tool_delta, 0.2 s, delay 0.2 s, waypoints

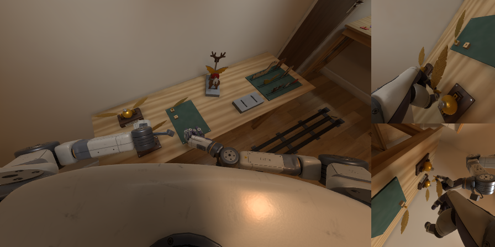R 30 564 268, -20 27 94, -98 2 -21, 22, tips 15 21 124, 15 73 126, 7 43 74, -10 40 66, -22 39 59. L -199 596 255, -22 97 -4, 24 2 -97, 0, tips 16 -36 124, 16 -58 125, 7 -45 62, -10 -43 56, -22 -41 51. Base. Head 3 62. Camera 719, 0 88 47, 100 0 0

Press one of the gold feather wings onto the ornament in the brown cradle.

R493416495506499502501t500499500i500500500m500500499l500500499 L520513542500501500499t501489497i502511496m500500500r500500500l500500500 B500500500 E499499
